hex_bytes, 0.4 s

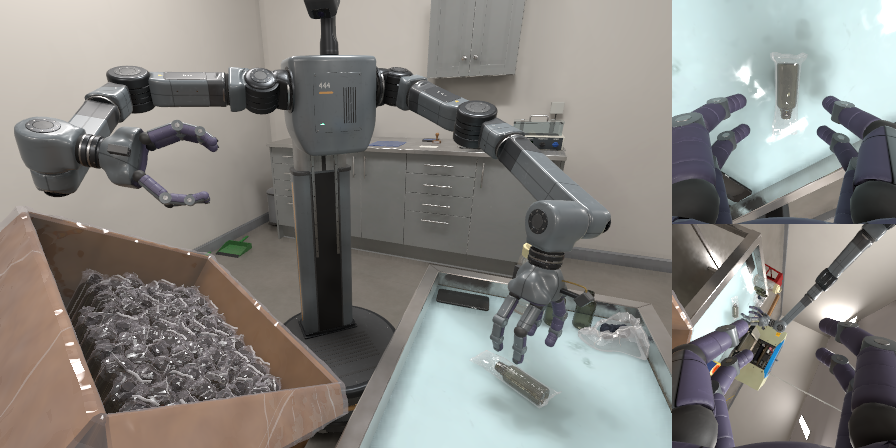R -264 141 691, 94 25 21, 14 -89 44, 89, tips 22 -54 176, 22 54 176, -22 54 176, -22 -54 176. L 384 508 606, -8 99 -7, -85 -11 -51, 96, tips 22 58 176, 22 -57 176, -22 -57 176, -22 57 176. Camera 619, -1 36 93, 100 3 0

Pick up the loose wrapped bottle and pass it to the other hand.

7FF80080480080080068D8008008008008008008008008008008008006D384093C8AC7EF81F70C8007C280080085C80080085C8008007A4800
